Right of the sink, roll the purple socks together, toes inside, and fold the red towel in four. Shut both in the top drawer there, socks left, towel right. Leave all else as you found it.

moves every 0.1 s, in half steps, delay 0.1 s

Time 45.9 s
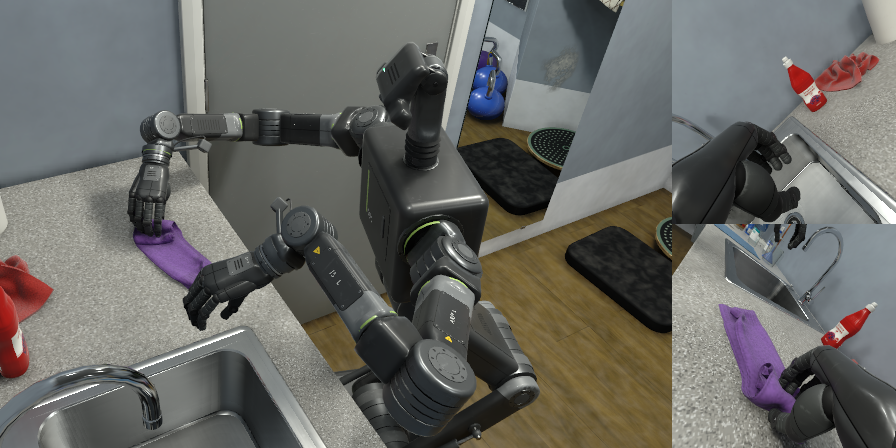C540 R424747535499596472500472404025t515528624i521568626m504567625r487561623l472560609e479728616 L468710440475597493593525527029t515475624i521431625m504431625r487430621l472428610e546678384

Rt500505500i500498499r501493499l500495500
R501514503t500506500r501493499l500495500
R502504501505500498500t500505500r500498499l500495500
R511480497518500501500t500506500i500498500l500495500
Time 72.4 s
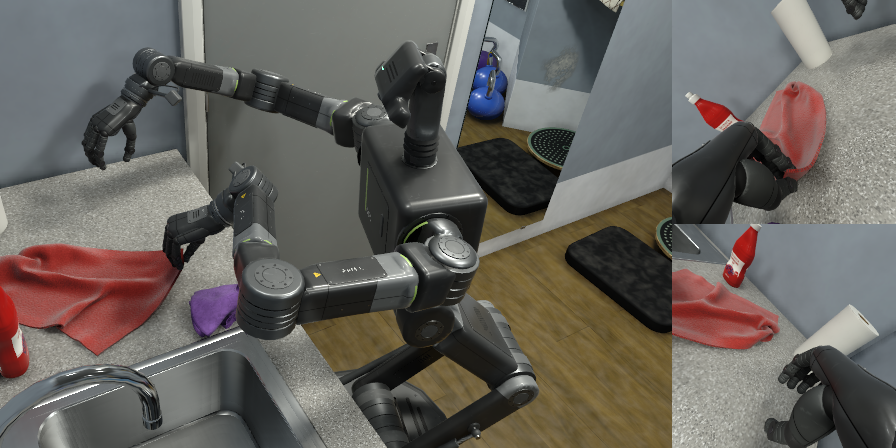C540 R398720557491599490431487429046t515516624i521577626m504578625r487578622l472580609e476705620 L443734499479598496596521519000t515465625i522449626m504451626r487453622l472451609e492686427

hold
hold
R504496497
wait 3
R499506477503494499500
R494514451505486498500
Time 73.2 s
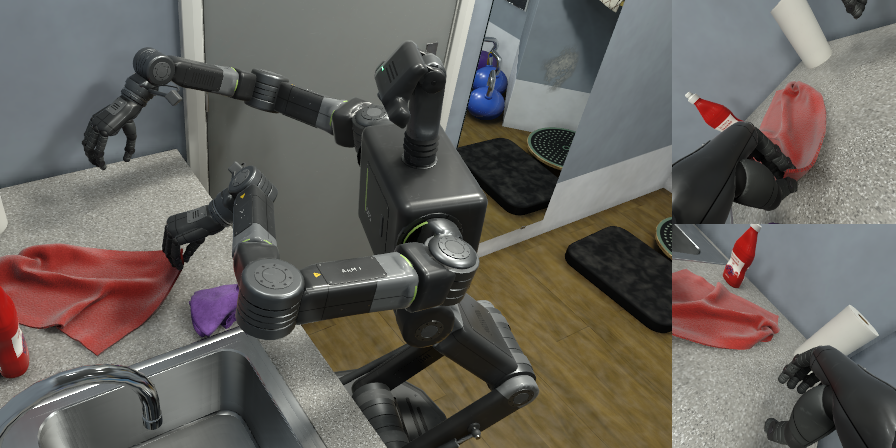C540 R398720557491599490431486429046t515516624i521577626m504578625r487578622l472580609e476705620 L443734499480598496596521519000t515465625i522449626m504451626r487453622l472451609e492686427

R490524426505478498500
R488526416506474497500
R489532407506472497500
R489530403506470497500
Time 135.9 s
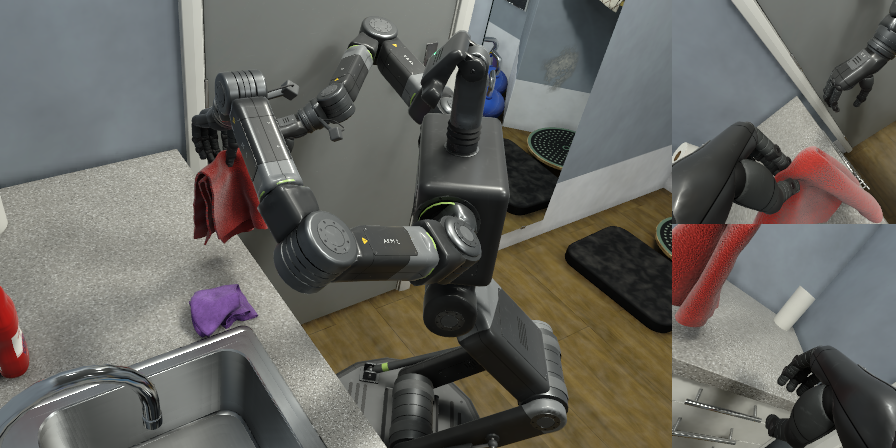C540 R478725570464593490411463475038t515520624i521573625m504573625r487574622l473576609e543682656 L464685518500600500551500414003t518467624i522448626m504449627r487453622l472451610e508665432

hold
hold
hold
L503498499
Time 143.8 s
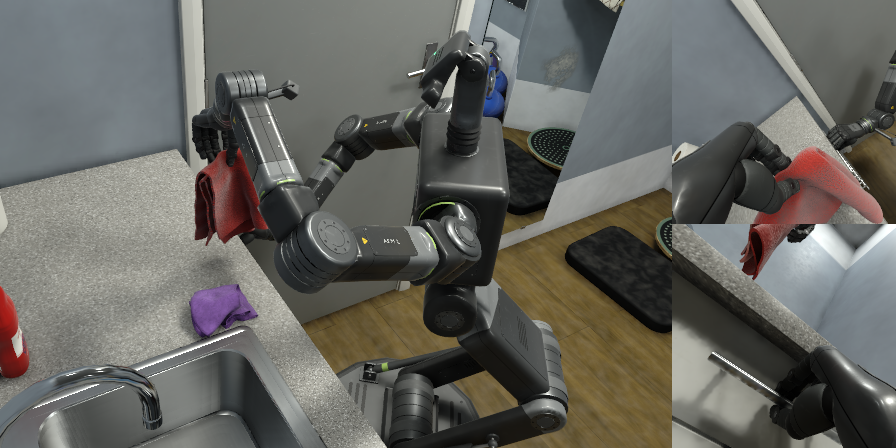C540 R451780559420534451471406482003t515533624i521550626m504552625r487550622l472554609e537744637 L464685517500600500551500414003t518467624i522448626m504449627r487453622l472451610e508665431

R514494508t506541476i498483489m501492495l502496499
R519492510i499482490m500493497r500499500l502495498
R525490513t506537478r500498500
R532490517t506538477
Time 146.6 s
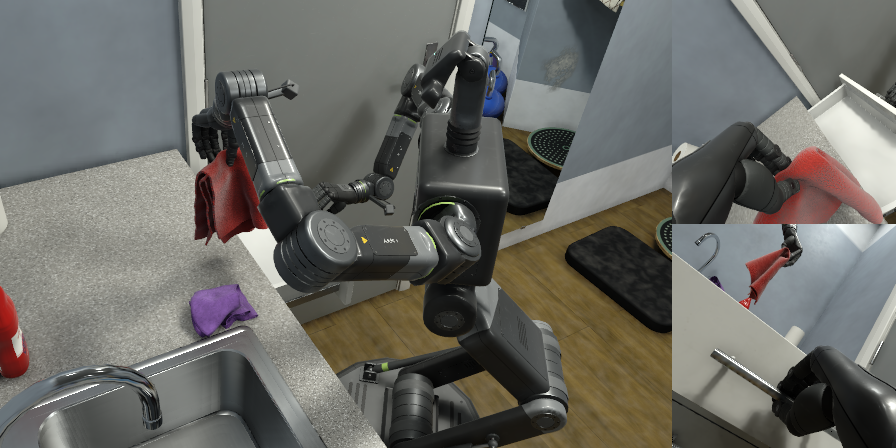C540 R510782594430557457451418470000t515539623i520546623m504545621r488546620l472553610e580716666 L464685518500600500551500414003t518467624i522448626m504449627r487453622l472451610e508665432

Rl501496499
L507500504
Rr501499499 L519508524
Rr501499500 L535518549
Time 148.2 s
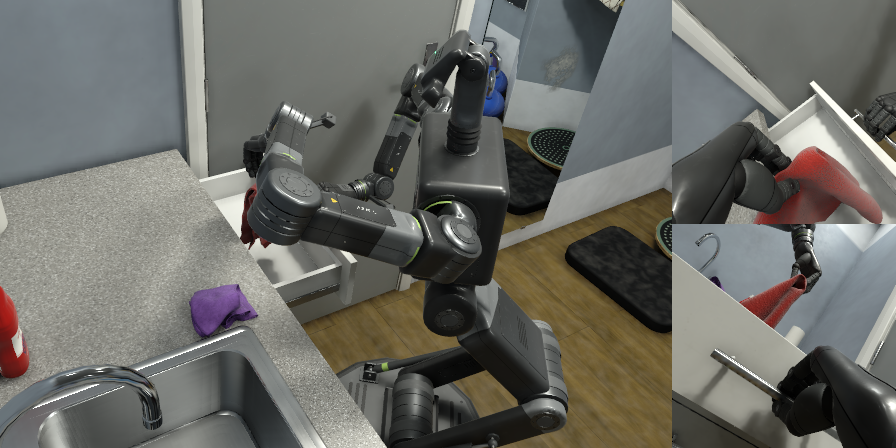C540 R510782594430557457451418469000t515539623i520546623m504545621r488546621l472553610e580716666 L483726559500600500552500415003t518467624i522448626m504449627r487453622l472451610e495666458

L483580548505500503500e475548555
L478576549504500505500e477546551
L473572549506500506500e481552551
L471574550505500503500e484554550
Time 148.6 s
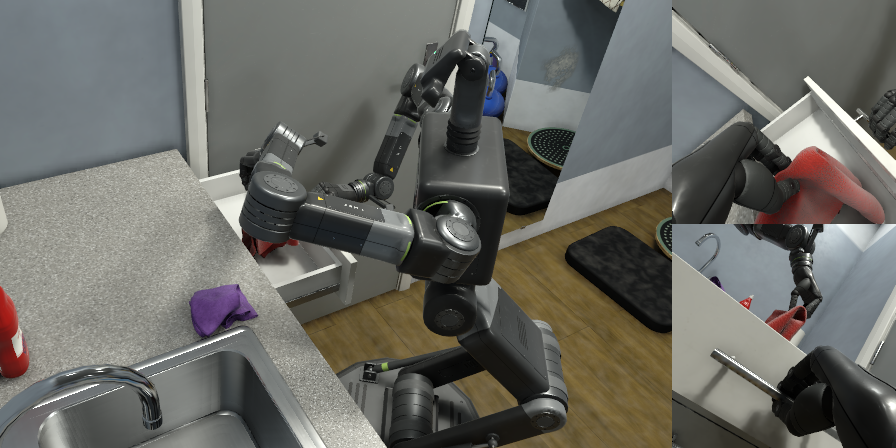C540 R510782594430557457451418469000t515539623i520546623m504545621r488546621l472553610e580716666 L479742570498600502551503414003t518467624i522448626m504449627r487453622l472451610e490676469

L470570547505500503500
L469568549507500504500
L471566550506500506500
L471562550506500506500
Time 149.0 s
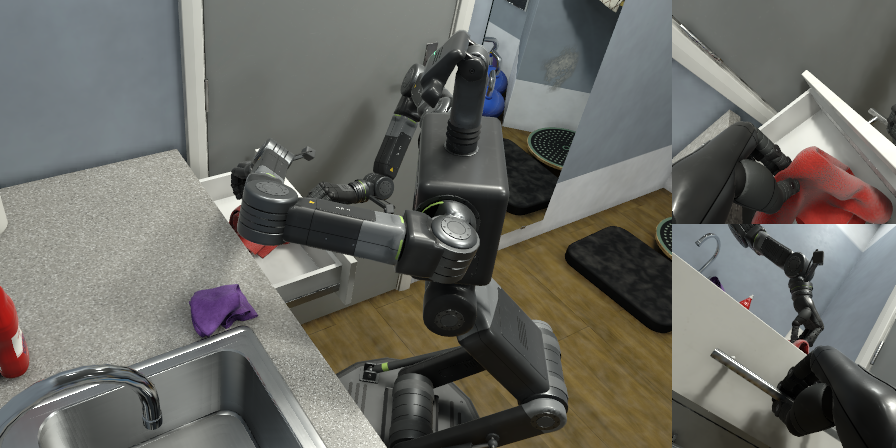C540 R510782594430557457451418469000t515539623i520546623m504545621r488546621l472553610e580716666 L473758581497600506551507414003t518467624i522448626m504449627r487453622l472451610e487687479

L470558552508500507500
L468552551509500505500e506550551
L467548553509500505500e511556551
L467542553510500507500e514572546
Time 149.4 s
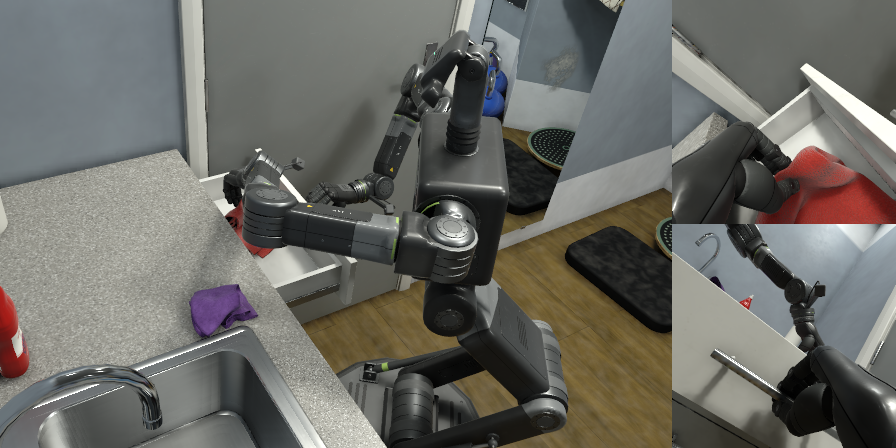C540 R510782594430558457451418469000t515539623i520546623m504545621r488546621l472553610e580716666 L466770592494599510551512415003t518466624i522448626m504449627r487453622l472451610e488699490

L468542551510498507500e519588540
L469540549509498505500e525586543
L473532542507500504500e527570542
L481524531506500506500t504456476i496528485m502516490e524550536
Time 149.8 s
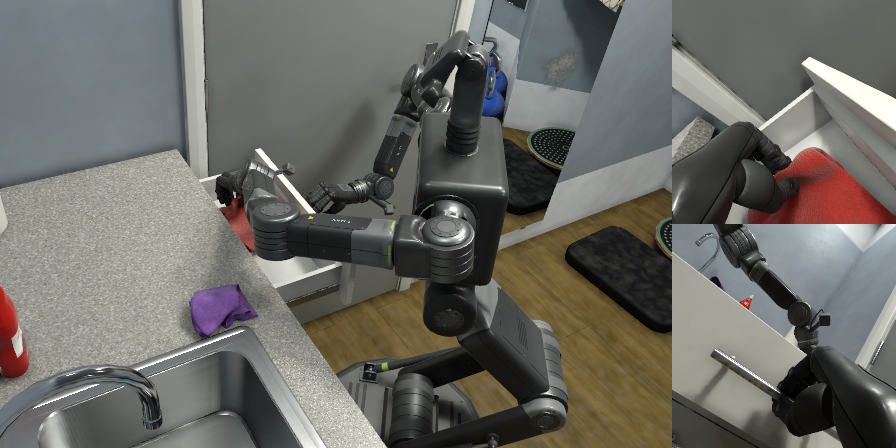C540 R510782594430557457451418469000t515539623i520546623m504545621r488546621l472553610e580716666 L459779603491598516551518416003t518466624i522448626m504449627r487453622l472451610e491714499

L490510515t501471487i498514493m501505494r499492501l499494501e515528519
L496500503t498497498i499494499m500489498r499481501l498480501
Lt497513500i499482499m501478500r499478500l500477500
Lt497516501i498482499m501482499r501486499l501482499
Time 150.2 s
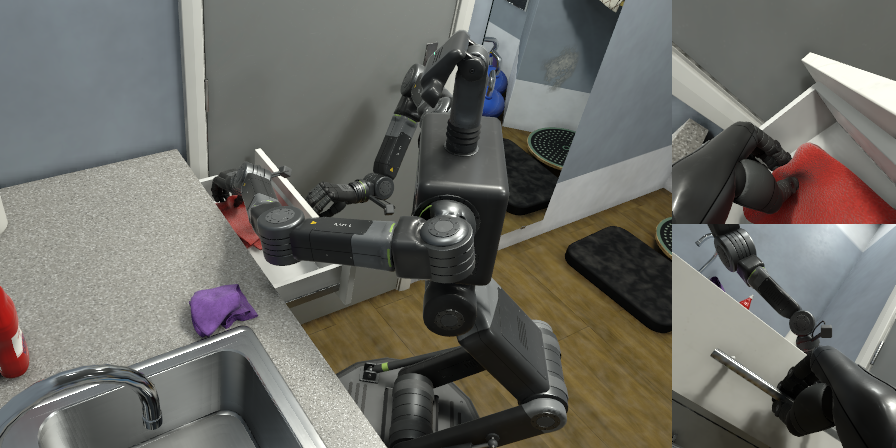C540 R510782594430557457451418469000t515539623i520546623m504545621r488546621l472553610e580716666 L457782606489598517550521416008t517464623i523441627m504441626r486440623l470439611e494721503

Lt497517501i498484498m501487499r501491499
Lt499512500i499495499m500497499l501496499
Lt499508500m500501500
L504492497t500508500i501501501m499500500r500497500l501497500
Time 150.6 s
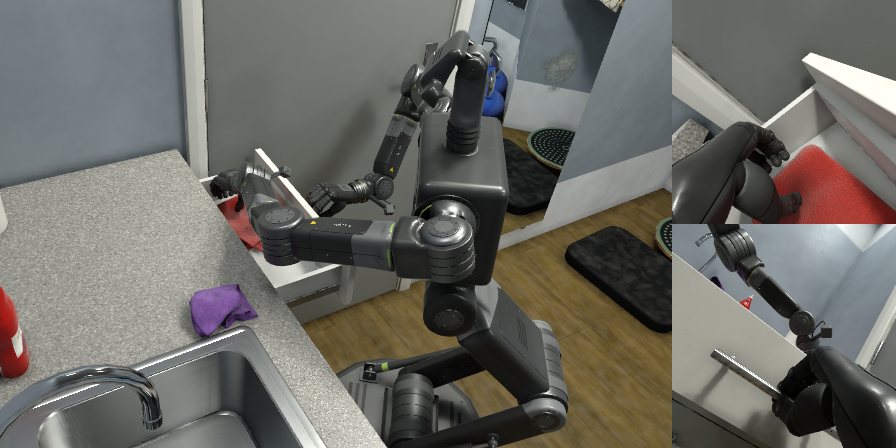C540 R510782594430557457451418469000t515539623i520546623m504545621r488546621l472553610e580716666 L457782607489598518550521416041t514481624i520425625m504426625r487428621l472425609e494721503

L505478496m500499500e500502496
L506460494t500504500e497500489
L507442488t500499500
L508430481t501500501i500494500m500495500r500494500l500495500
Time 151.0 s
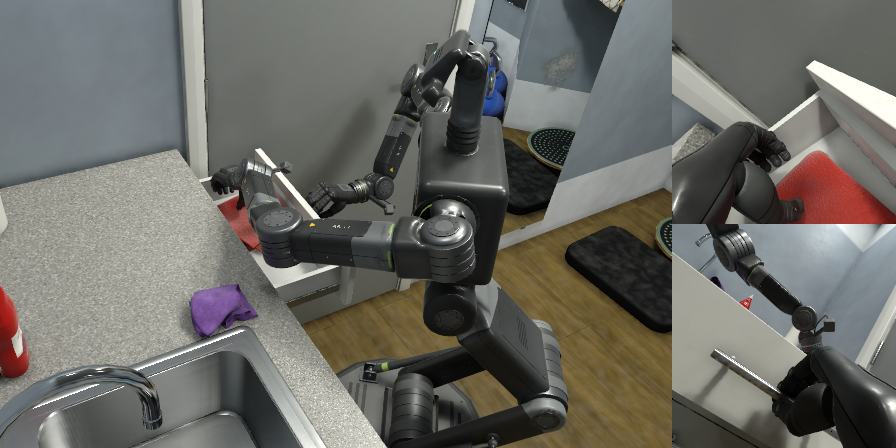C540 R510782594430557457451418469000t515539623i520546623m504545621r488546621l472553610e580716666 L458777606489598518550521416047t514487624i521426626m504425626r487426622l473423609e494721502

L513418473500498500500t501504501i500490500m500490500r500489500l500490500
L519416460499498497500
L523408449499498497500t500503500e478448447
L523408442496498498500
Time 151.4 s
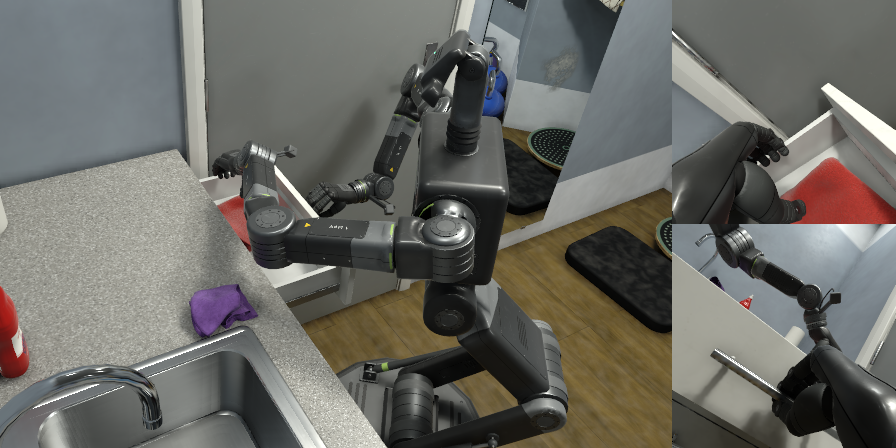C540 R510782594430557457451418469000t515539623i520546623m504545621r488546621l472553610e580716666 L460761600489598517552520417059t515490625i521417626m504416626r487416622l472413609e490714494

L524404438496498498500
L525412434496498498500t500504500i500496500m500496500r500497500l500497499
L524420422t500509500i500491500m500491500r500491500l500492498
L525430407t500514500i500486500m500486500r500487500l500488496e498456415
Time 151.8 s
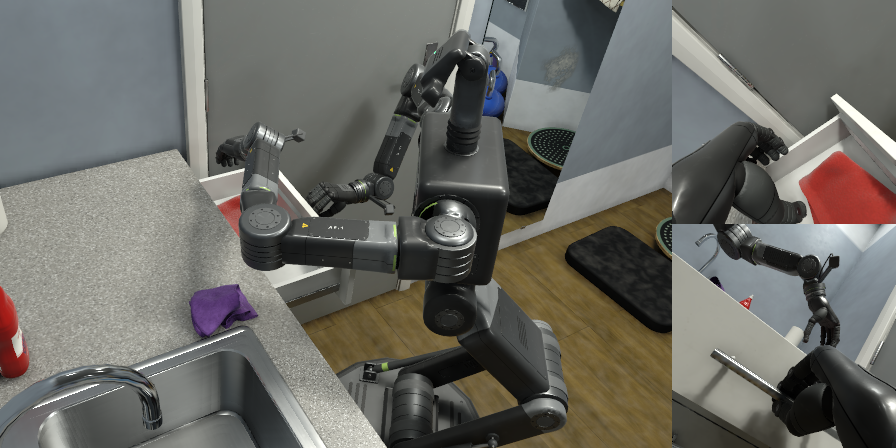C540 R510782594430557457451418469000t515539623i520546623m504545621r488546621l472553610e580716666 L464743587489598515553519417064t515492625i521414626m504414626r487413622l473411609e487704482

L525440391499500497500t500516499i500487500m500484500r501487500l499487494
L525450379r500491500
L523456374499502497500i500494499r500493500
L523458369498504499500e536480379
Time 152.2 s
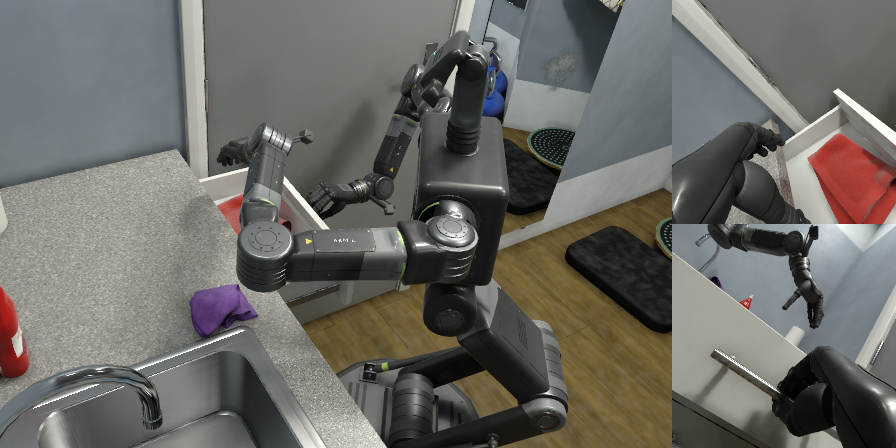C540 R510782594430557457451418469000t515539623i520546623m504545621r488546621l472553610e580716666 L469731565490598515553518417096t515509624i521399626m504397626r487398622l472400605e488697461

L525458370e546480382
L525460370e557484383
L523462369l500497498e568490382
L518466371501502498500e578496390
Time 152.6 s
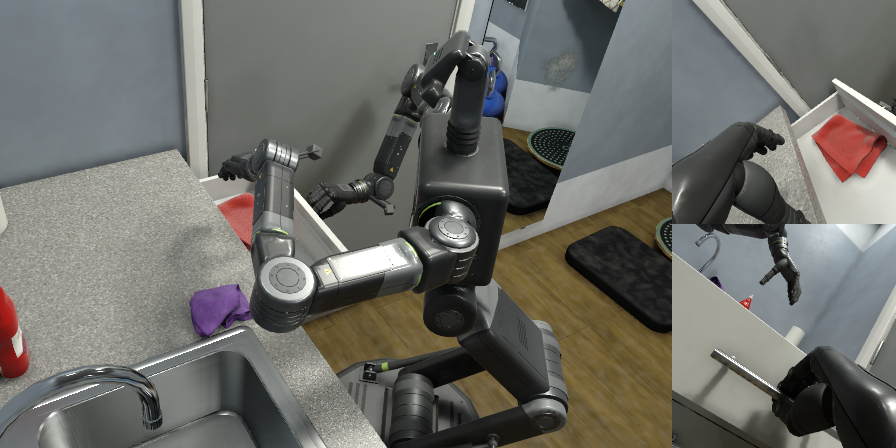C540 R510782594430557457451418469000t515539623i520546623m504545621r488546621l472553610e580716666 L473723539490598515552518416096t515510624i521397625m504396626r487395622l472400605e497693436

L508478372500504500500e586506396
L497492371500504500500e592512406
L486506374503504499500
L480514378
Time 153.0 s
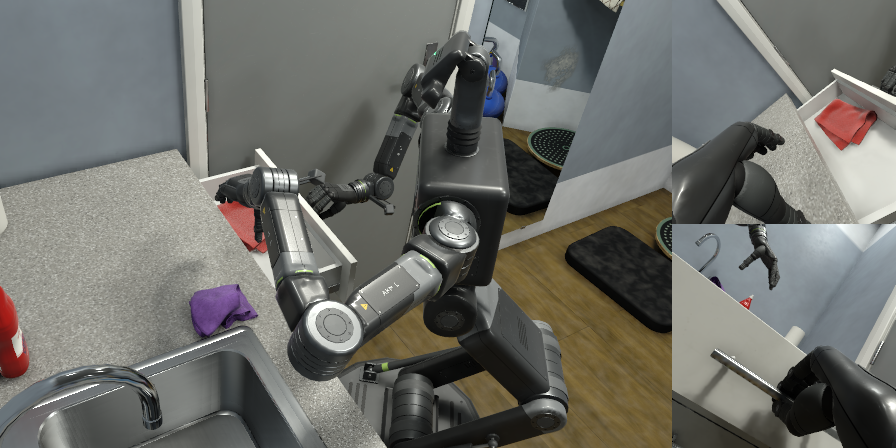C540 R510782594430558457451418469000t515539623i520546623m504545621r488546621l472553610e580716667 L474720513490598516550519416096t515510624i521397625m504396626r487395622l473400605e514694415

L476520380502502501500
L477518387502502501500
L480516403502502501500
L484512428
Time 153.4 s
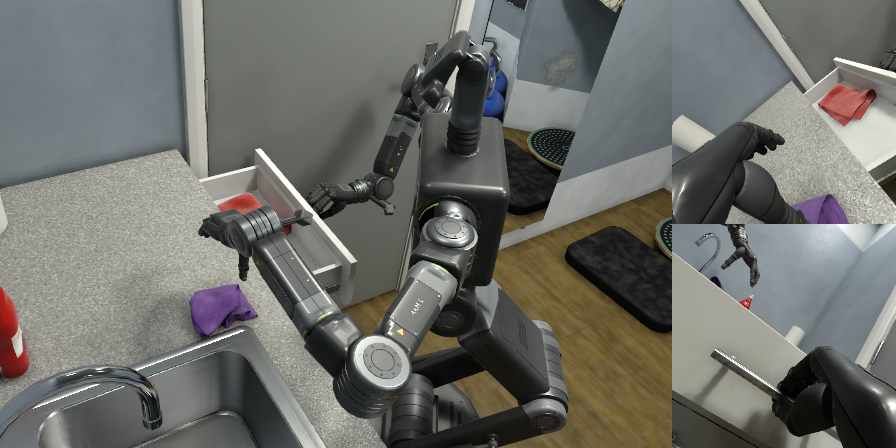C540 R510782594430558457451418469000t515539623i520546623m504545621r488546621l472553610e580716666 L469724490490598518549521415096t515510624i521397625m504396626r487395622l473400605e531698403

L491506461499502502500
hold
hold
hold
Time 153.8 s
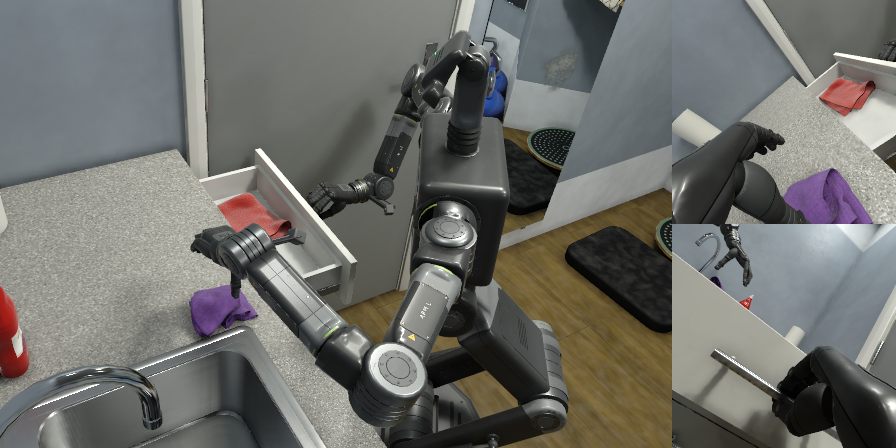C540 R510782594430558457451418469000t515539623i520546623m504545621r488546621l472553610e580716666 L467725483489598518548521415096t515510624i521397625m504396626r487395622l473400605e537699400

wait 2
L504498502
hold
L502498501
hold
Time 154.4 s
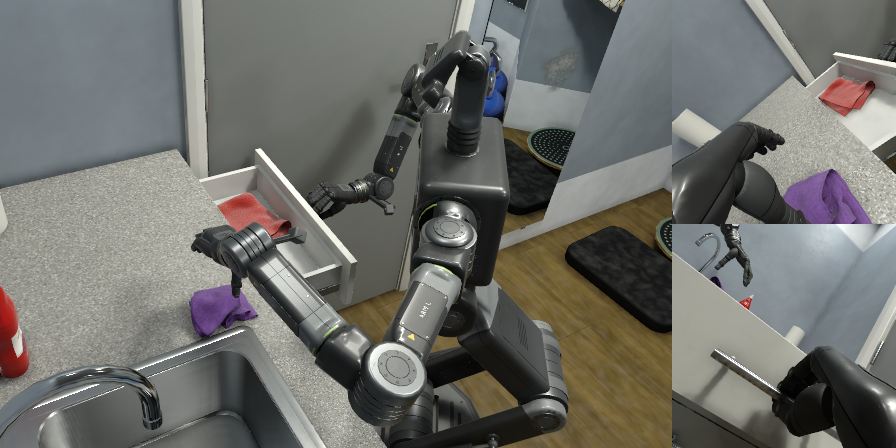C540 R510782594430558457451418469000t515539623i520546623m504545621r488546621l472553610e580716666 L467725483490598518548521415096t515510624i521397625m504396626r487395622l473400605e537699400

hold
L501524498t500498501i499500500r500501500l499499499
L500548496500498500500t500496501r500503500
L501566494t500491502i500503501m500501500
L502564492t500499500i500499500m500499500
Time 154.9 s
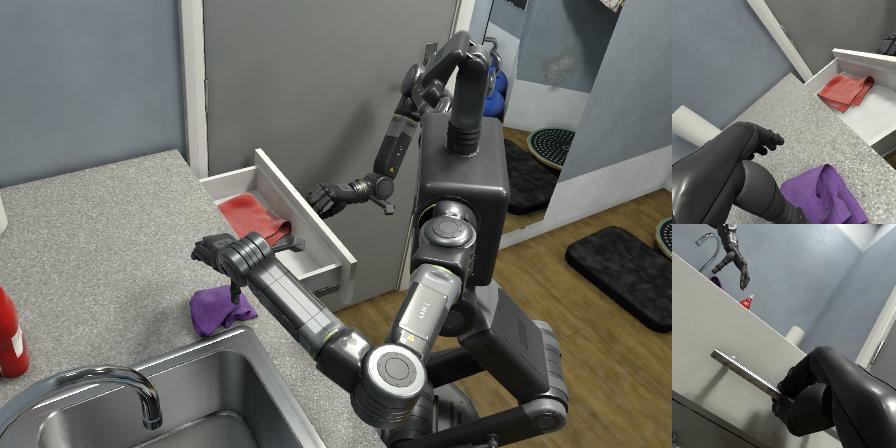C540 R510782594430558457451418469000t515539623i520546623m504545621r488546621l472553610e580716666 L467732483490598518548521415096t515508624i521397625m504396626r487397622l473402606e537700400

L503560495t500496501i500502501m500501500
L502546496t500504499i500499500m500502500
L501534498500498500500t501500500m500501500r500503500l499498499
L500524500t500496501i500502501m500501500l499499500
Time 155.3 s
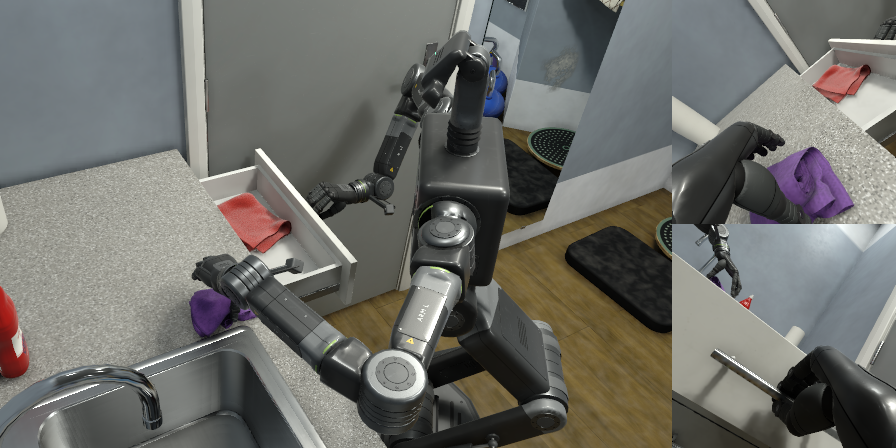C540 R510782594430558457451418469000t515539623i520546623m504545621r488546621l472553610e580716666 L467743482490598518549521415092t515505625i521398626m504397626r487398622l473402606e539702399

L502512501t500498500i500503500m500504500r500504500l500506502
L502504501502500501500t500493500i500508500m500510500r500508500l500511503
Lt500493499i500509499m500511500r500512500l500508503
L501500498t500492499i500509499m500511500r500512500l500508501
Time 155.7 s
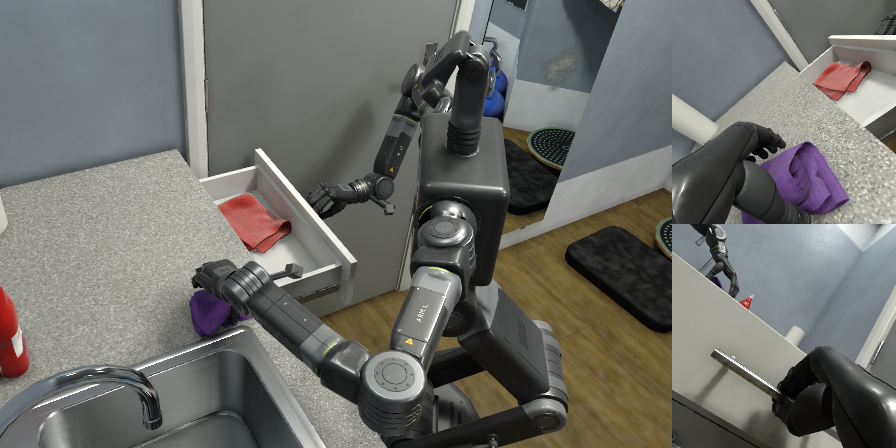C540 R510782594430558457451418469000t515539623i520546623m504545621r488546621l472553610e580716666 L467746482489598518549521416081t515500625i521405626m504404626r487406622l473411608e539702399

Lt500492499i500510500m500512500r500512500l500511500
Lt500490500i500512500m500512500r500512500l500512500
L503498499502500501500t500489500i500512500m500512500r500512500l500511500
Lt500489500i500511500m500512500r500512500l500511500
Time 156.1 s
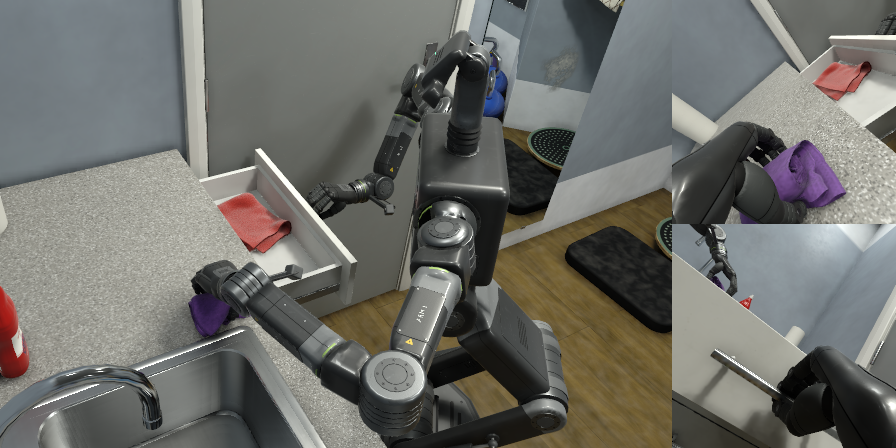C540 R510782594430558457451418469000t515539623i520546623m504545621r488546621l472553610e580716666 L467746482489598519549521416056t515490625i521419626m504419626r487421622l472423609e539703399

L503500499t500490500i500512500m500513500r500512500l500505500
Lt500490500i500512500m500512500r500506500l500505500
Lt500489500i500506500m500506500r500505500
L501500498502500501500t500499499m500502499r500504500l500504500
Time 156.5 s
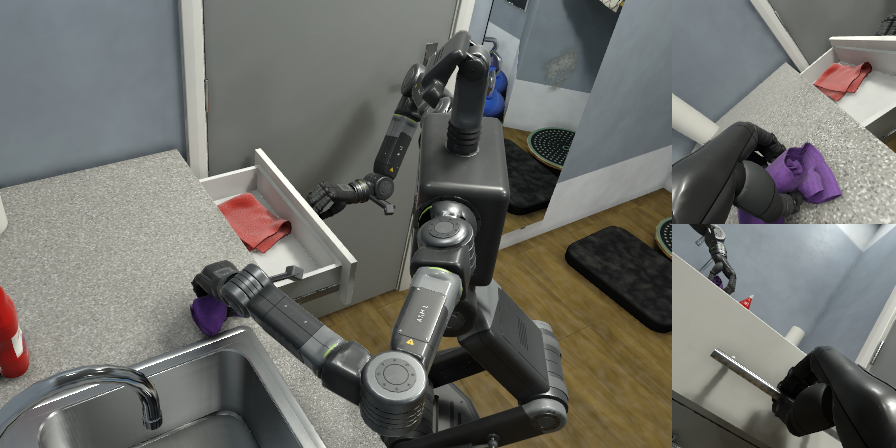C540 R510782594430558457451418469000t515539623i520546623m504545621r488546621l472553610e580716666 L467746482489598519549522416031t515479625i521432626m504433626r487433622l472432609e540703399

Lt500494499i500505499m500504499r500508500l500507500
L503502499t500489497i500509498m500506498
Lt501486497i500510498m500507499
Lm500505499r500503499
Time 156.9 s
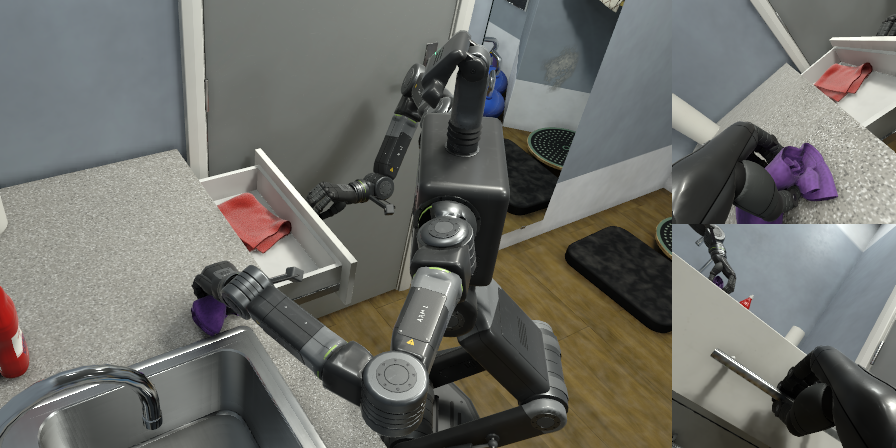C540 R510782594430558457451418469000t515539623i520546623m504545621r488546621l472553610e580716666 L467747482488597520549523416021t515473624i521437625m504437625r487439622l472439609e540703399

Lt501491498r500503499l500502500
L501502498502500501500t500491498i500506498m500504499
Lr500503500l500502500
Lt500492498
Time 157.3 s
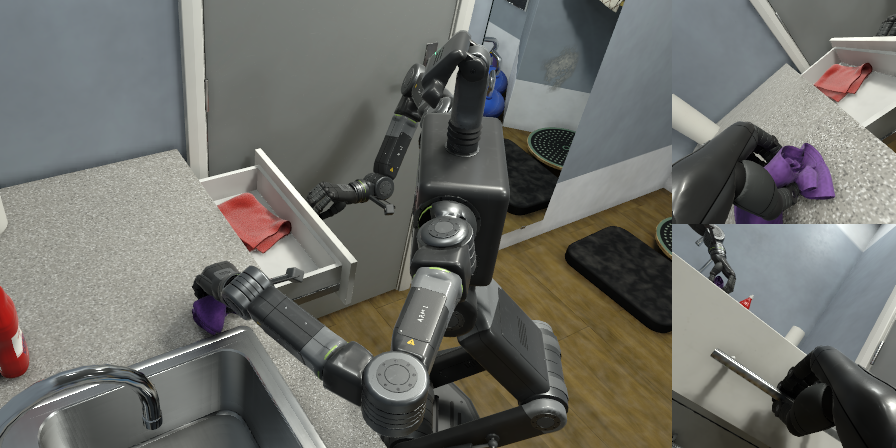C540 R510782594430558457451418469000t515539623i520546623m504545621r488546621l472553610e580716666 L467747482488597521549524416017t516471623i521438625m504438625r487441622l472441609e540703399

Lt500494499i500504499r501503500
L500502500t500496500m500502500
L500502500502500501500t500497500i500503500l500501500
Lt500497500r500503499
L503504499l500502500
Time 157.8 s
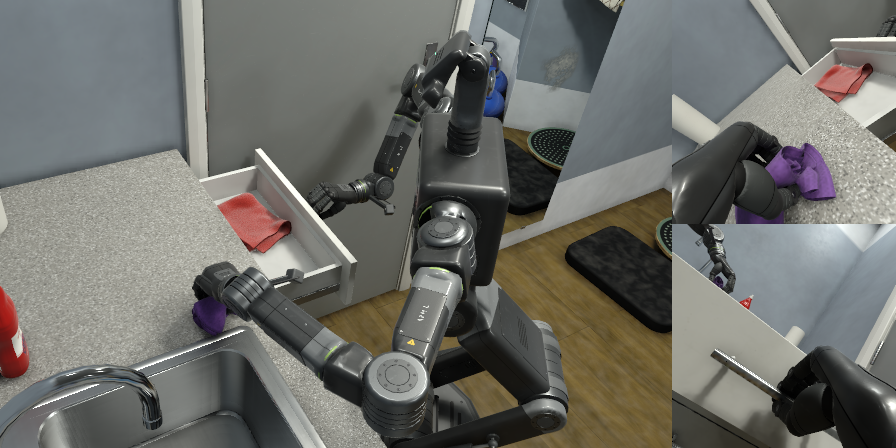C540 R510782594430557457451418469000t515539623i520546623m504545621r488546621l472553610e580716666 L467747482488597521549525416019t516473624i521438625m504439625r488442622l472442609e540703399

Lt499497499m500503499r500503499
L501504498
Lm500502500
L501496498500500500500t499497500i500502500
L502488501
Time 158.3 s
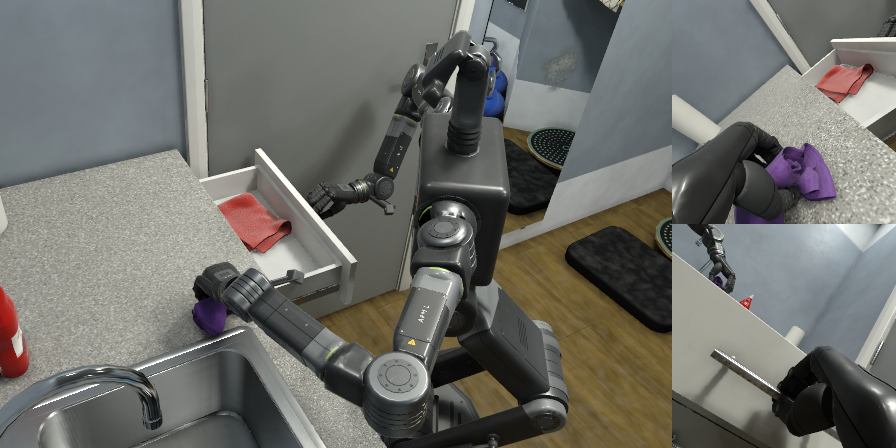C540 R510782594430557457451418469000t515539623i520546623m504545621r488546621l472553610e580716666 L467747482487597522549525416020t516474624i521439626m504440626r487443622l472444609e541703399

L505474512
L509460525498498499500i500503499m500502499r500503500l500501500
L512444541496496498500t500496499m500502499e475486509
L513434548495496497500
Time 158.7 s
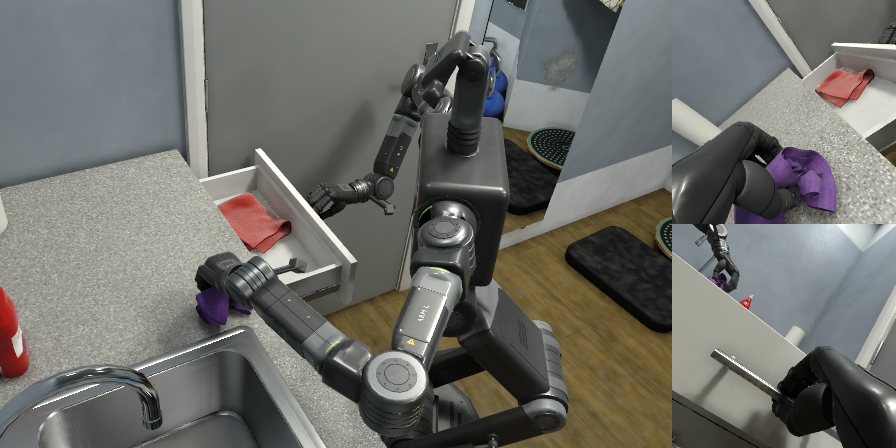C540 R510782594430557457451418469000t515538623i520546623m504545621r488546621l472553610e580716666 L468742485488597520550524417020t515474625i521439626m504440626r487445622l472444609e540702399

L515428552493496496500
L516428550495496497500
L513438543495496497500
L511452533
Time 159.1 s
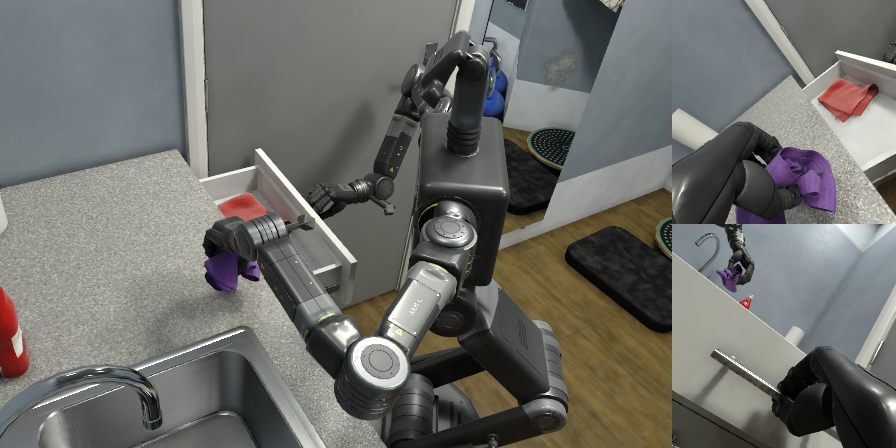C540 R510782594430557457451418470000t515538623i520546623m504545621r488546621l472553610e580716666 L471728495489598516553519417019t515474625i521440626m504441625r487446622l472445609e532699403

L506472519498498499500
R502484501500502500500 L504488505
hold
hold
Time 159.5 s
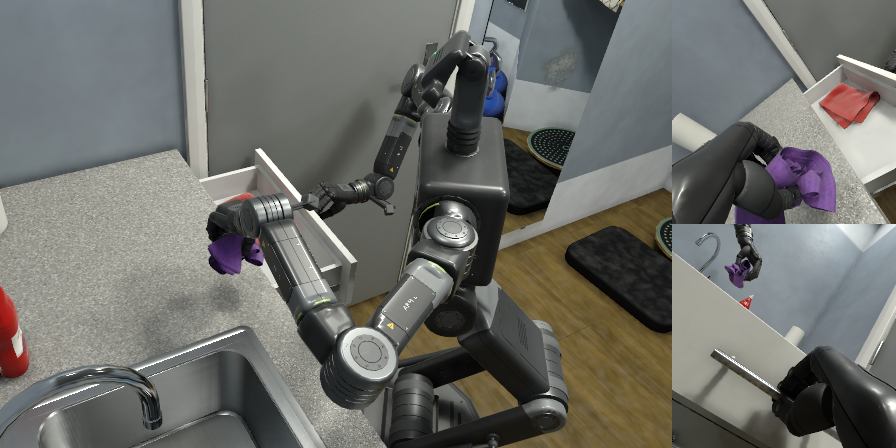C540 R510782594430558458451418469000t515538623i520546623m504545621r488546621l472553610e580716666 L472723499490598514554517418019t515474625i521440626m504441625r487446622l472445609e527697405

L501498498
hold
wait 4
L517502523
L532506549500498500500
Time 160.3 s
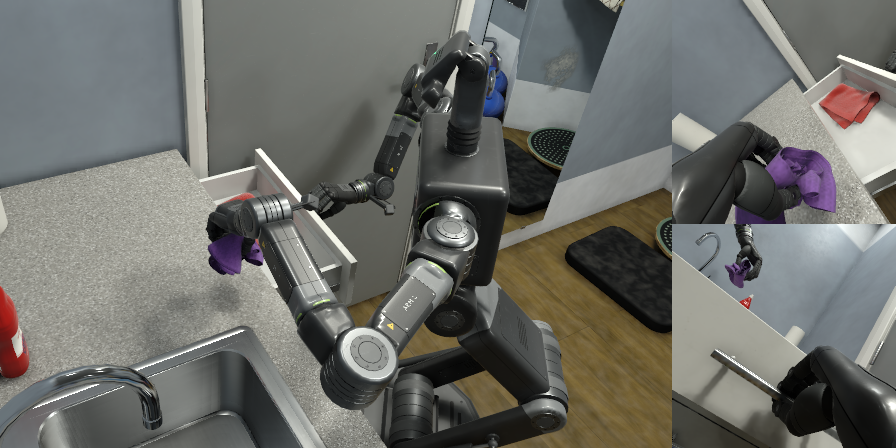C540 R510782594430558458451418469000t515538623i520546623m504545621r488546621l472553610e580716666 L472723499490598515554518418019t515474625i521440626m504441625r487446622l472445609e527697405

L546510575500496500500e457490529
L551512587500494500500
L558516595
L558522595500496500500
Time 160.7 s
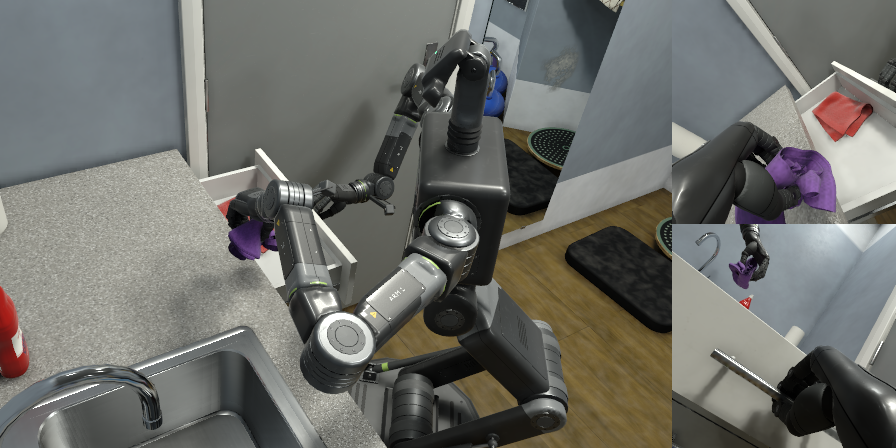C540 R510782594430557458451418469000t515538623i520546623m504544621r488546621l472553610e580716666 L481726515490598514556517419019t515474625i521440626m504441625r487446622l472445609e519696411

L553532588500494500500
L549548581500492500500
L542566570500490500500e438532580
L537582561500490500500e447546581
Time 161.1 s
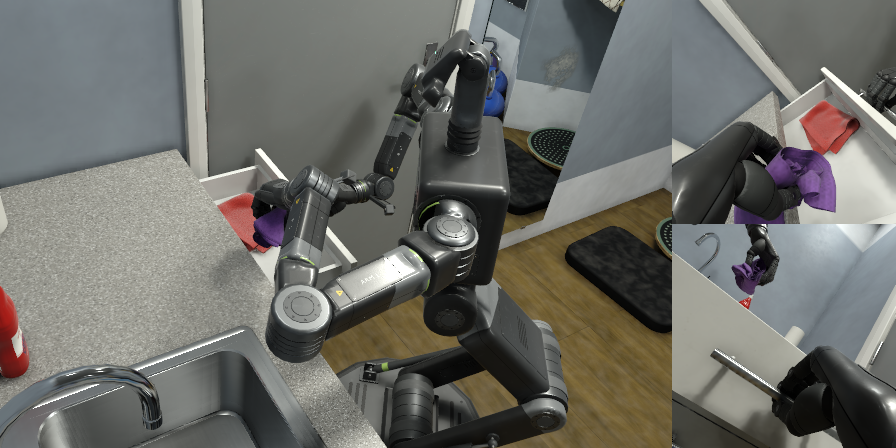C540 R510782594430557457451418469000t515538623i520546623m504544621r488546621l472553610e580716666 L491734533490599513559517421019t515474625i521440626m504441625r487446622l472445609e504698426

L528590549500490500500e462560570
L525596538501492498500
L517600527
L511604517500498500500
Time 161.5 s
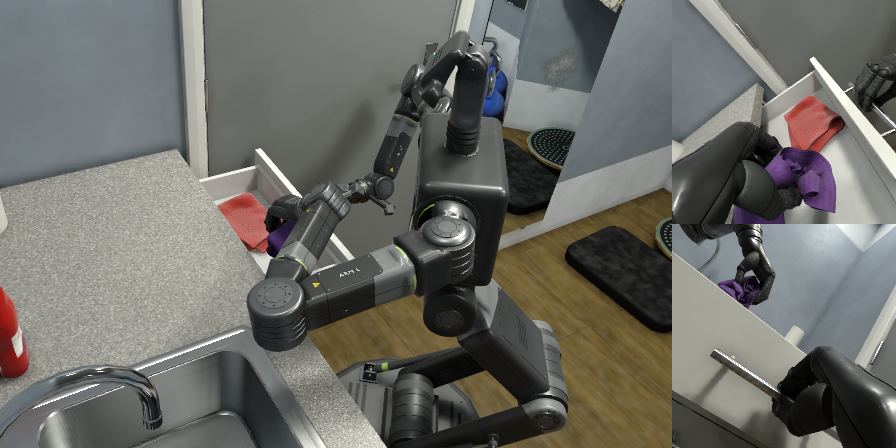C540 R510782594430558457451418469000t515538623i520546623m504544621r488546621l472553610e580716667 L497753543490599512564516425019t515474625i521440626m504441625r487446622l472445609e495710440

L507600508e513566514
L504594505e517556507
L504580502e517548502
L503566499e517542502
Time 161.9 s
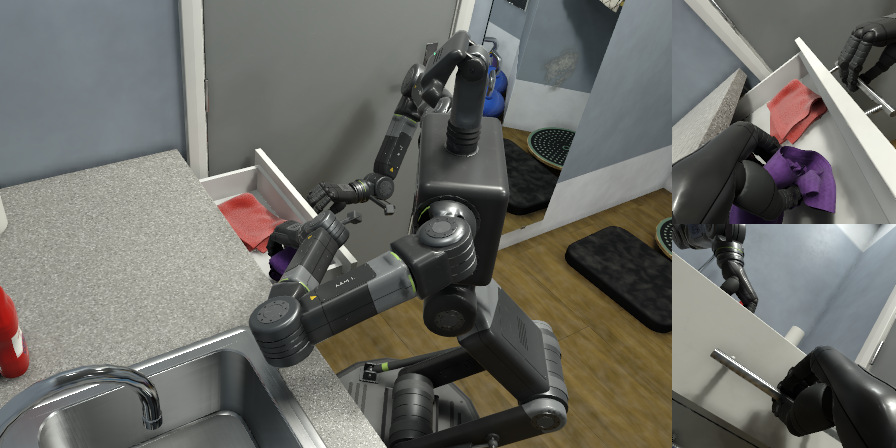C540 R510782594430558458451418469000t515538623i520546623m504544621r488546621l472553610e580716666 L498774545490599512565515425019t515474625i521440626m504441625r487446622l472445609e497724444

L503548499e512530502
L501536498e509520500
L501518498t500502500i500495501m500494501r500493501l499492502
Lt500512500i500482501m500483501r500483501l498479503
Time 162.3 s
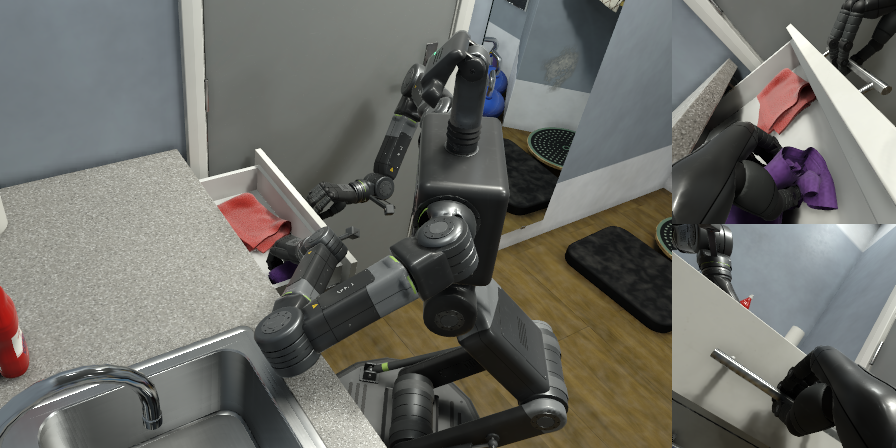C540 R510782594430557458451418469000t515538623i520546623m504544621r488546621l472553610e580716666 L498784545490599512565516425019t515474625i521439626m504441625r487446622l472444609e500731444

Lt500518500i500475500m501479500r500473500l500469500
Lt499517499i500478498m501479499r501478499l501478498
Li500488499m500486499r501488499l501488497
Lt500504500i500496500r500491499l501494498
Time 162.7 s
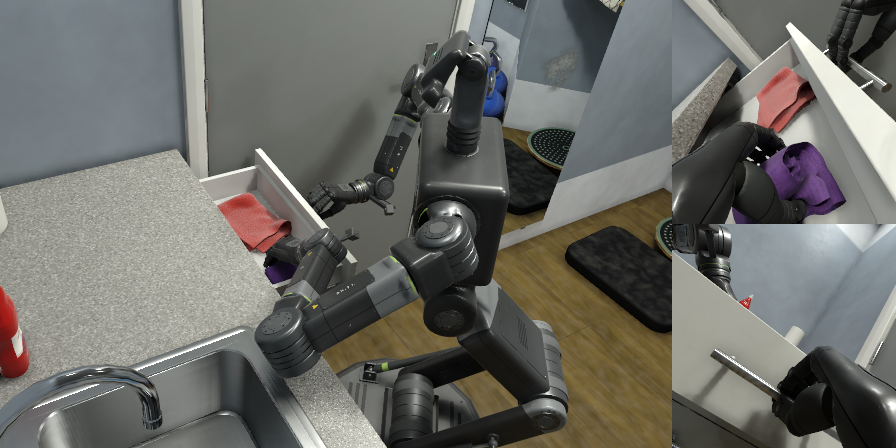C540 R510782594430557457451418469000t515538623i520546623m504544621r488546621l472553610e580716666 L498784545490599512565516425062t515492624i521414625m504417626r488419623l471415610e500731444

Lm500498500l501496499
L502494496
L502482496t500499500
L501464498
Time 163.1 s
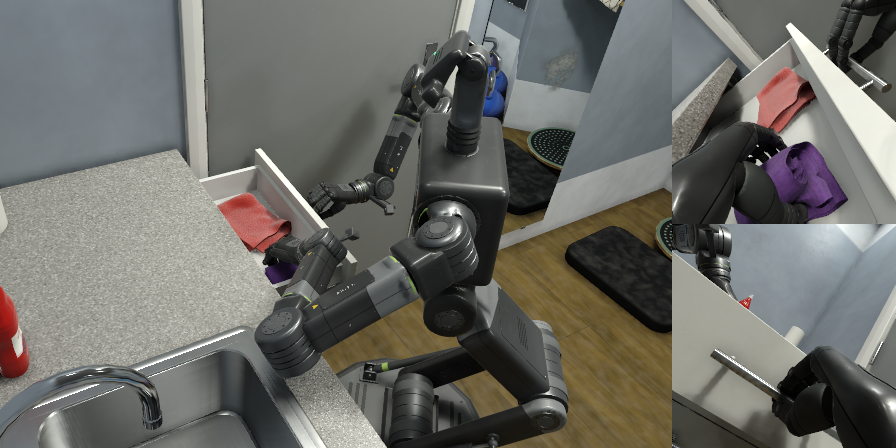C540 R510782594430557457451418469000t515538623i520546623m504544621r488546621l472553610e580716666 L498784545490599512565516425067t515494625i521412626m504413625r487412622l472410609e500731444

L503448499
L503440499
L497438505
L490444515500504500500t500497500i500501500m500503500r500502500l500502500e477458517
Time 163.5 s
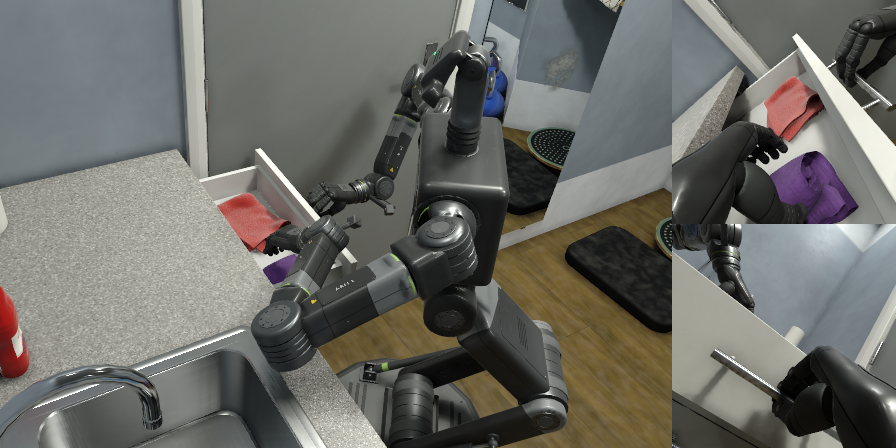C540 R510782594430557458451418469000t515538623i520546623m504544621r488546621l472553610e580716666 L498774545490599512565516425066t515494624i521412626m504413625r487412622l472410609e499727444

L477460531500508500500t500495500i500506500m500505500r500505500l500504500
L466474545500512500500t500492500i500510500m500507500r500507500l500506500
L458490557498514499500t500495500i500510500r500505500
L456502560498514499500t500496500i500504500m500505500r500505500l500505500
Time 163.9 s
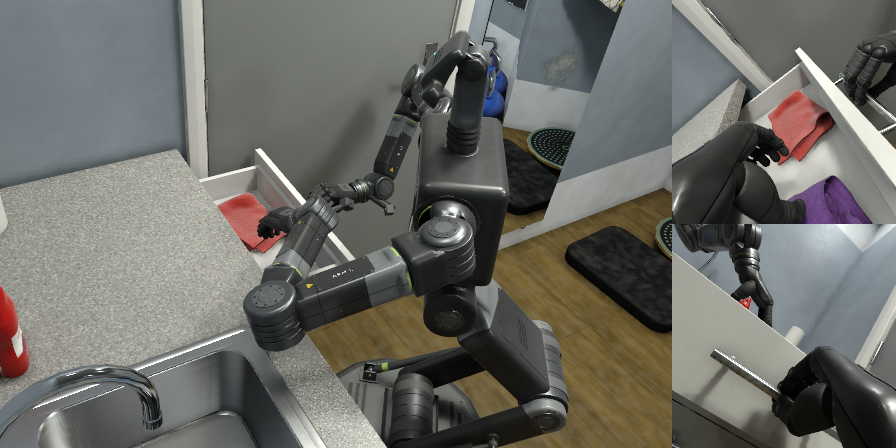C540 R510782594430557457451418469000t515538623i520546623m504544621r488546621l472553610e580716667 L492766553491599512560515421054t515488624i521420626m504419625r487418622l472416609e494720449

L461510556500510500500t500496500i500503500m500504500r500505500l500505500
L469510545500508500500
L485506524t500497500i500504500
L496500507t500499500i500500499
